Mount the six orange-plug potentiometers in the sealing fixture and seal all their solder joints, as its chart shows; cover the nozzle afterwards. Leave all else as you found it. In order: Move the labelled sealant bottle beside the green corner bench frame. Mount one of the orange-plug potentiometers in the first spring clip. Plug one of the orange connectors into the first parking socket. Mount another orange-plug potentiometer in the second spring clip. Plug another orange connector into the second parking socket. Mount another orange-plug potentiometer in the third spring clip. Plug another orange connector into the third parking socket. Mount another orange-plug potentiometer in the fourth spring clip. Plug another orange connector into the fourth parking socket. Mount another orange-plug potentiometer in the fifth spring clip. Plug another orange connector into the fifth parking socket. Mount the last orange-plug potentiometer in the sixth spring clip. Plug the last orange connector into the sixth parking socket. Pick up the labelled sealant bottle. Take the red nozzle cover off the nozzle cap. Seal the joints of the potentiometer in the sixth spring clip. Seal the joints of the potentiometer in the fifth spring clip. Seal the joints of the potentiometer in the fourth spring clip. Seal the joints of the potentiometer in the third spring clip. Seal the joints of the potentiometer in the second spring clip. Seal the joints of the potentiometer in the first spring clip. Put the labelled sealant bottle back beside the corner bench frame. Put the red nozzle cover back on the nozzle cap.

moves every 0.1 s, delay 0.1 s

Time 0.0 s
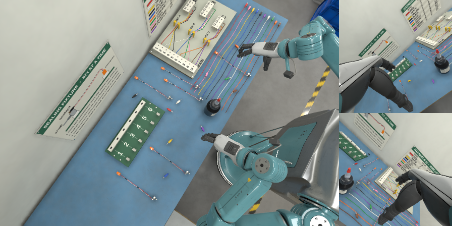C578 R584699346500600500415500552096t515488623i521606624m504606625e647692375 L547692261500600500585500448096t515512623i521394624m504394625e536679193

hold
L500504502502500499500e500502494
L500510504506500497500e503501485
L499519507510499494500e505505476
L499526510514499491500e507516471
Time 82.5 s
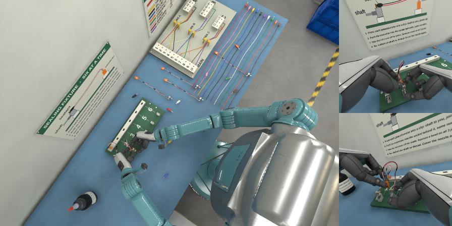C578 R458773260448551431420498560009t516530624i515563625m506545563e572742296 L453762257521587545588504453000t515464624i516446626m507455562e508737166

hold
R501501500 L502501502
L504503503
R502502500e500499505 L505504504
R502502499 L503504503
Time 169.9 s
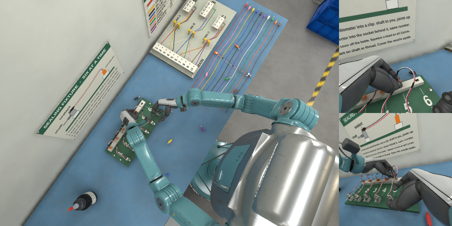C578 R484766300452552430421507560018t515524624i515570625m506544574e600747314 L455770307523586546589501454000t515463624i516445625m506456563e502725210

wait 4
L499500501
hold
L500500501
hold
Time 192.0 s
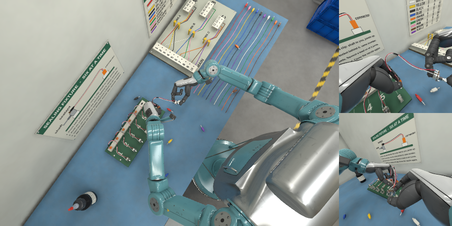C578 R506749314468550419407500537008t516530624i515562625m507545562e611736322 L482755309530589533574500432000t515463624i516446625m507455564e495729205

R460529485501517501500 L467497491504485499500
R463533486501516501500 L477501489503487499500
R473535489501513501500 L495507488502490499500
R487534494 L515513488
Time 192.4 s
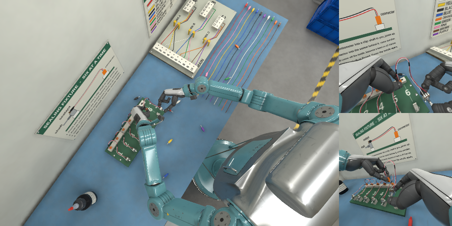C578 R489762308450549429418498557008t516530624i515562625m507545562e603738312 L470754305525587543586501448000t515463624i516446625m507455564e496731202

R497528499 L525516490
R500519501 L521512493
R499510501500501500500 L512506496
R499505500
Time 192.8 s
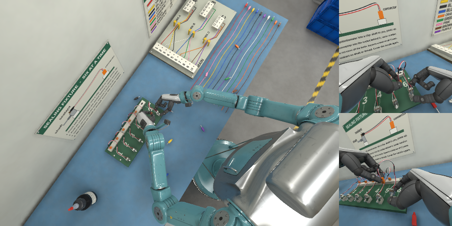C578 R487772308447549431420498560008t516530624i515562625m507545562e601738309 L478759302524587544587501450000t515463624i516446625m507455564e500735197

Rt500513496i502486495
hold
hold
hold
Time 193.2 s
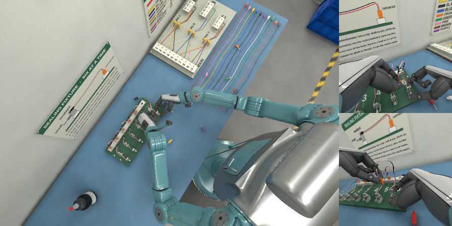C578 R487773308447549431420498560008t515530624i515562625m507545562e601738309 L479759302524587544587501450000t515463624i516446625m507455564e500735197

R501500499500497499500 L504502502500498501500
R502500498499495498500 L507504504500496502500
L510506506e507505506
R501500499 L510506506e505503505
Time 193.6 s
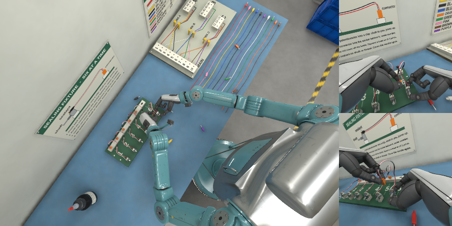C578 R487773307450550429418499557008t515530624i515562625m507545562e600738309 L480760302522587545588502453000t515463624i516446625m507455564e501736198

L507504504e503502503
L503502502500499500500e501501501
hold
hold
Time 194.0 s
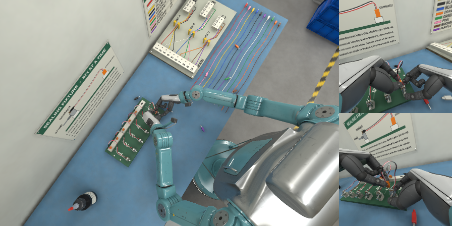C578 R488773307451550429418500557008t515530624i515562625m507545562e600737309 L483762304521587545589503454000t515463624i516446625m507455564e503737200

hold
R501501500 L502502501
L504503503
R502502499 L504504503
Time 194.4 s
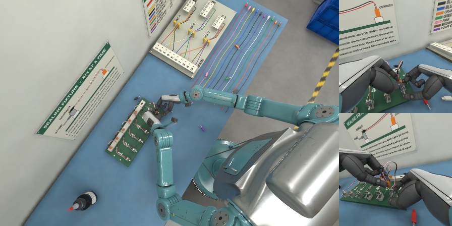C578 R488773307451550429418500557008t515530624i515562625m507545562e600737309 L484763305521587545589503454000t515463624i516446625m507455564e503737200

L503504502
R502503499 L502504501
R502503499 L501504501
R502504498 L501504500
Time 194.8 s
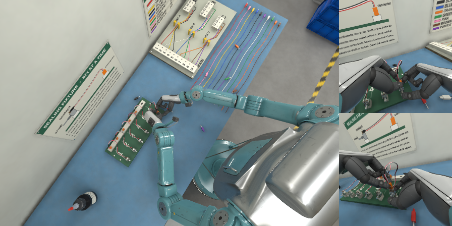C578 R488773307450550429418499557008t515531623i515563625m507545562e600738309 L485764306521587545589503454000t515463624i516446625m507455564e504738201

L501504500
L500503500
R501502499t502511497
hold
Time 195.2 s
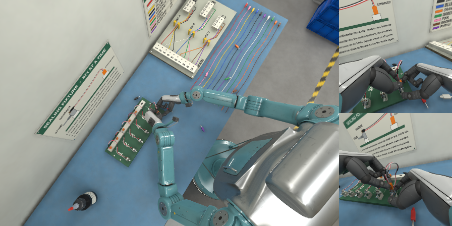C578 R488774307450550429418500557007t515532623i515564625m507545562e600738309 L485765306521587545589503454000t515463624i516446625m507455564e504738201

hold
R500500498 L501500499
R500500497
hold
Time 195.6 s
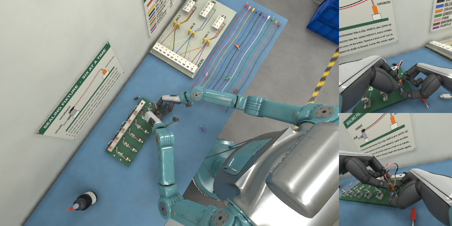C578 R488774307451550429418500557008t515532623i515563625m507545562e600738309 L485765305521587545589503454000t515463624i516446625m507455564e504738201

L500501500
hold
hold
Rt501508498i502488497 L501502500
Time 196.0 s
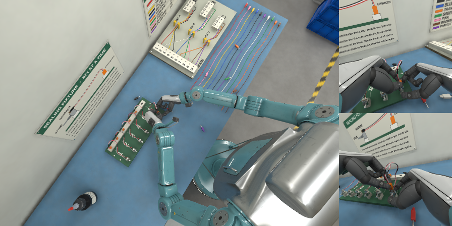C578 R488774307450550429418500557007t515532623i515563625m507545562e600738309 L485765305521587545589503454000t515463624i516446625m507455564e504738200

R501501499t500503499i500496499
Rt500499500i500501500 L501503500
Ri500501500 L500504500
R500500499t500498500i500501500 L500505500
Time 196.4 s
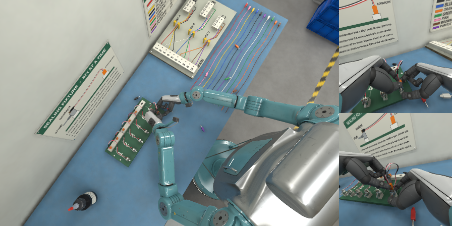C578 R488774307451550429418500557010t515531623i515566626m507545562e600738309 L485766305520587545589503454000t515463624i516446625m507455564e505739200

Rt500497500i500501500 L500504500
Ri500501499 L500505500
L500505500
Ri501501500
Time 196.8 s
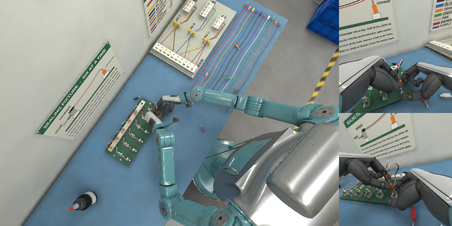C578 R489774306451550429418500557013t515528623i515568625m507545562e600738309 L485767305520587545589503454000t515463624i516446625m507455564e505739200

hold
hold
Rt500499500i500501500 L499497499
L495489497
L483482494
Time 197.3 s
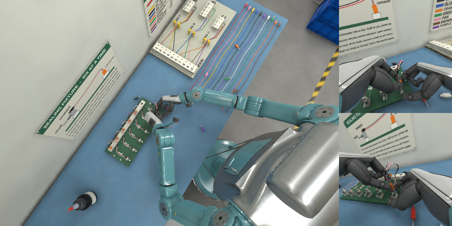C578 R488774306451550429418500557014t515528623i515568625m507545562e600738309 L485766305521587545589503454000t515463624i516446625m507455564e504738200

R501499501 L473480493
R502498503 L466486501
R504497506i501501500 L465495513
R506494509 L470504524
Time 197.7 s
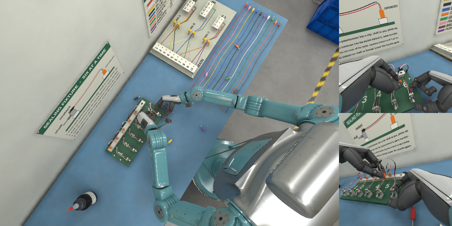C578 R489774307451550429418500557015t515527623i515569625m507545562e601738309 L475760304521587545589503454000t515463624i516445625m507455564e499734200

R507491510 L476511529
R506488509t501498500m500499503 L482516529i503515494m500500499
R505487507t500498501i499500500m500498507 L486519526
R503488503t500497501m500499509 L493518517
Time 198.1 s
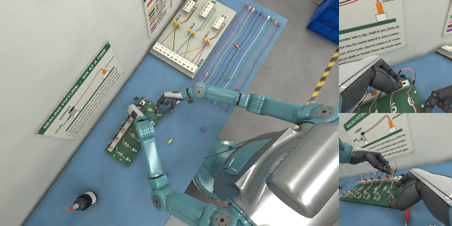C578 R491770311451550429418500557015t515526623i516569625m507544564e604738313 L463764316521587545589502454000t515463624i517446625m507455563e498731215

R501491501 L499514508
R500494499m499500505 L502508502
Rm499500502 L501504500
R500500500m500500502
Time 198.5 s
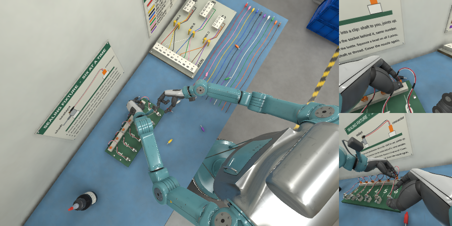C578 R492766312451550429418500557017t515524624i515570625m507543572e605738314 L462769319521587545589502454000t515463624i518446626m507455563e499731217

hold
hold
hold
L501501501500499500500
L501502501500497500500
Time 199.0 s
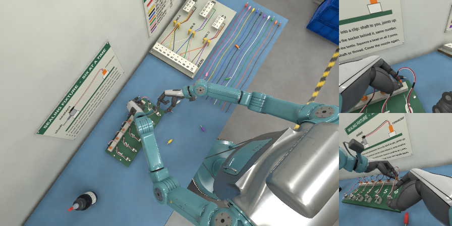C578 R492766312451550429418500557017t515524624i515570625m507543574e605738314 L462769319520587545589503454000t515463624i518446626m507455563e499731217

L501503500500496500500
L501502500501497500500
L501502500
L501501500500499500500
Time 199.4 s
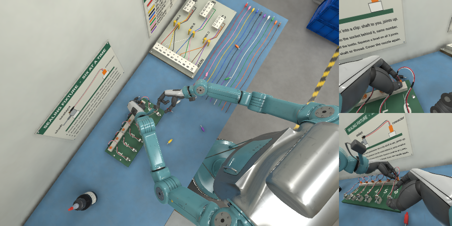C578 R492766312451550429418500557017t515524624i515570625m507543574e605738314 L463770319519587546591503458000t515463624i518446626m507455563e501732217

L500501500
hold
hold
hold
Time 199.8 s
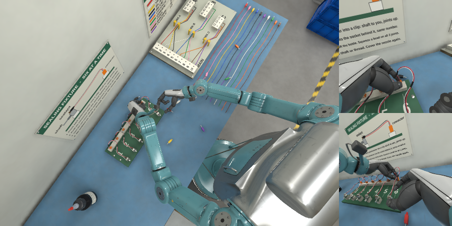C578 R492766312451550429418500557017t515524624i515570625m507543574e605738314 L463771319518587546591503459000t515463624i518446626m507455563e501733217

L500501500
hold
L500502500
L500503500
L500503499
L500503499
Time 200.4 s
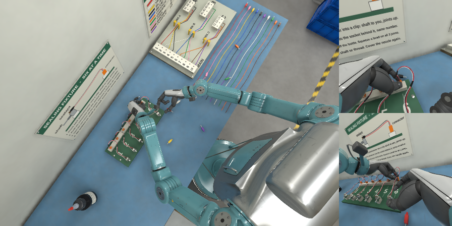C578 R492766312451550429418500557017t515524624i515570625m507543574e605738314 L463771319518587546591503459000t515463624i518446626m507455563e501733217

L500504500
L500504500
hold
hold
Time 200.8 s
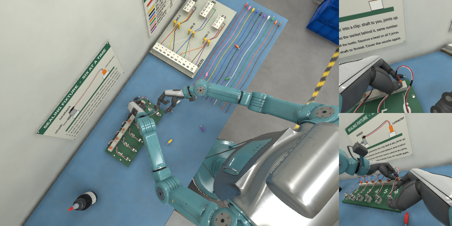C578 R492766312451550429418500557017t515524624i515570625m507543574e605738314 L463771319518587546591503459000t515463624i518446626m507455563e501733217

L500502500
L500501500
hold
L499502500
L499503500
L500504500
hold
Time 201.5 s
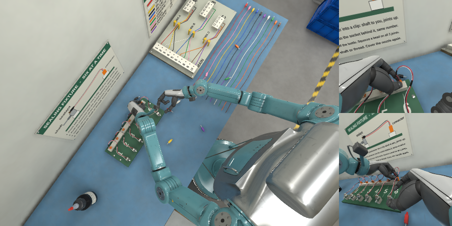C578 R492766312451550429418500557017t515524624i515570625m507543574e605738314 L462771319518587547591503459000t515463624i518446626m507455563e501733218

L500505499
hold
hold
L500502500
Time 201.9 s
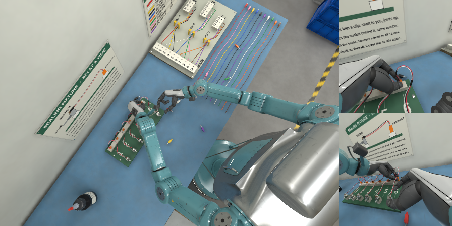C578 R492766312451550429418500557017t515524624i515570625m507543574e605738314 L462771319518586547591503459000t515463624i518446625m507455563e501733217

L500500500
L500498500
L500497500e496497498
L499496499
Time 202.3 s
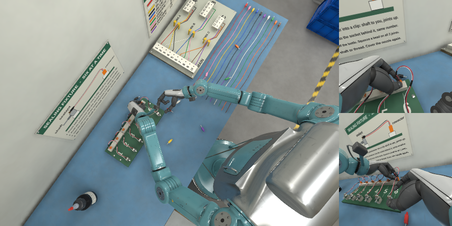C578 R492766312451550429418500557017t515524624i515570625m507543574e605738314 L463771319518587546591503459000t515463624i518446626m507455563e501732217

hold
hold
hold
hold
hold
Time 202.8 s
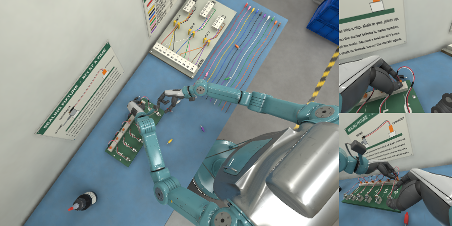C578 R492766312451550429418500557017t515524624i515570625m507543574e605738314 L462770319518587546591503459000t515463624i518446626m507455563e500732217

hold
L501500501500498500500
L501501501500497501500
L501501501500497501500
L501501500500497501500
hold
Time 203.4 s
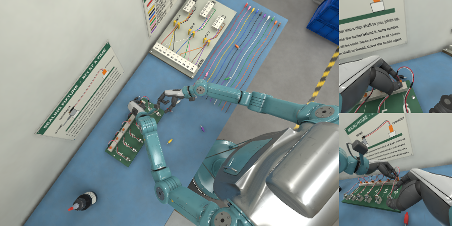C578 R492766312451550429418500557017t515524624i515570625m507543574e605738314 L463770319516587547592504462000t515463624i518446626m507455563e501733218

hold
hold
L500501500
L500502500
L500503500
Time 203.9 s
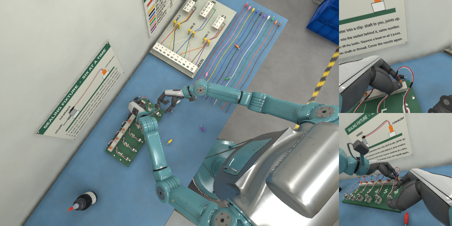C578 R492766312451550429418500557017t515524624i515570625m507543574e605738314 L463771319515587547593504463000t515463624i518446626m507455563e502733218

L500503500
L500503500
L500503500
L500504500
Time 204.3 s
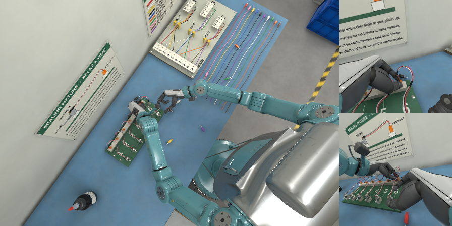C578 R492766312451550429418500557017t515524624i515570625m507543574e605738314 L463771319515587547593504463000t515463624i518446626m507455563e502733218

L500504500
L500504500
hold
hold
